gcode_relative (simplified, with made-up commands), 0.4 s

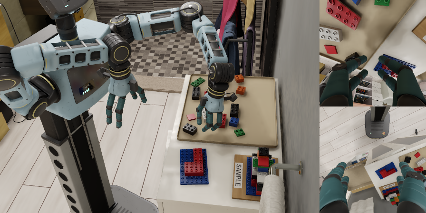R 338 -85 285, 0 0 -100, 0 100 0, 112, tips 19 -66 131, 19 66 131, -19 66 131, -19 -66 131. L 483 159 84, -15 -21 -97, 81 -59 0, 24, tips 19 20 131, 19 -20 131, -19 -19 131, -19 20 131. Base. Camera 984 -759 1062, -47 61 -64, 83 55 -8

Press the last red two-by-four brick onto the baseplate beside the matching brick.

T1 G91 G1 X-0.1 Y0.7 Z0.1
T2 G91 G1 X-2.6 Y63.9 Z-11.4 A0.0 B-0.2 C7.0 S25.4
